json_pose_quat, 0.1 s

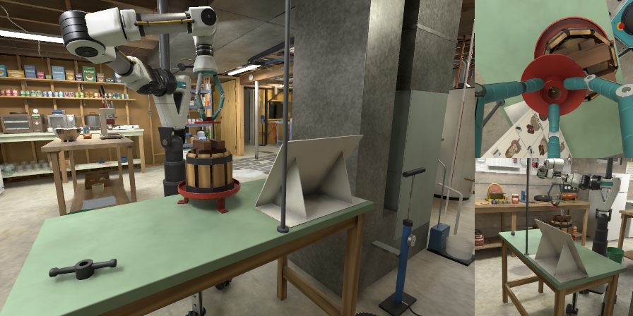R 416 -308 342, 1 -1 -100, -9 100 -1, 29, tips 0 -21 198, 18 10 199, -18 11 199. Base. Camera 865 -1029 342, -41 89 -18, 91 42 -1
{"arm": {"position": [0.416, -0.308, 0.342], "rotation": [0.004, -0.047, 0.999, -0.004], "gripper": 0.029, "thumb": [0.000, -0.021, 0.198], "index": [0.018, 0.010, 0.199], "middle": [-0.018, 0.011, 0.199]}, "base": [0.000, 0.000, 0.000]}

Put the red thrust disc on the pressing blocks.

{"arm": {"position": [0.389, -0.264, 0.340], "rotation": [-0.001, -0.053, 0.999, 0.002], "gripper": 0.014, "thumb": [0.000, -0.007, 0.194], "index": [-0.001, 0.001, 0.192], "middle": [0.001, -0.001, 0.191]}}
